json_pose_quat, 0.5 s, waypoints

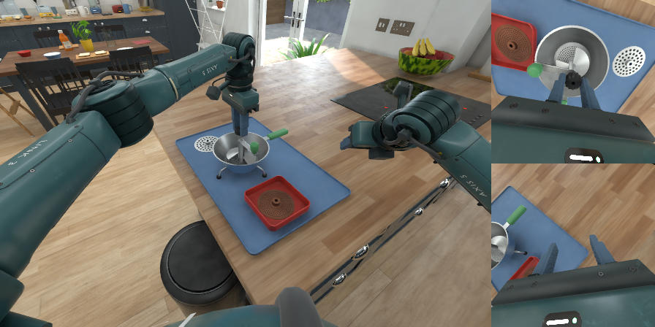R 579 -171 174, 67 7 -74, 10 -99 0, 61. L 627 137 154, -1 0 -100, 71 71 -1, 28. Base. Head 11 41. Camera 112 17 486, 74 15 -66, 20 -98 0
{"right": {"position": [0.579, -0.171, 0.174], "rotation": [0.018, -0.931, -0.048, -0.360], "gripper": 0.061}, "left": {"position": [0.627, 0.137, 0.154], "rotation": [0.002, -0.382, -0.924, 0.003], "gripper": 0.028}, "base": [0.000, 0.000, 0.000], "head": [0.200, 0.720]}

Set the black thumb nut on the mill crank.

{"left": {"position": [0.628, 0.135, 0.151], "rotation": [0.001, -0.384, -0.923, 0.002], "gripper": 0.023}}
